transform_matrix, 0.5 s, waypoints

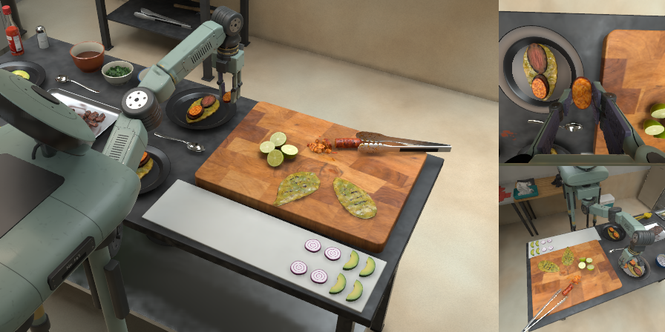R 885 9 116, -1 -1 -100, 3 -100 1, 33. Base. Camera -512 -810 1228, 67 36 -66, 48 -88 1
matrix: 1.000 0.030 -0.008 0.885 0.030 -1.000 -0.010 0.009 -0.008 0.010 -1.000 0.116; gripper: 0.033
base: 0.000 0.000 0.000

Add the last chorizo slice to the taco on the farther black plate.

matrix: 0.998 0.027 0.058 0.910 0.027 -1.000 0.002 0.038 0.058 0.000 -0.998 0.105; gripper: 0.032
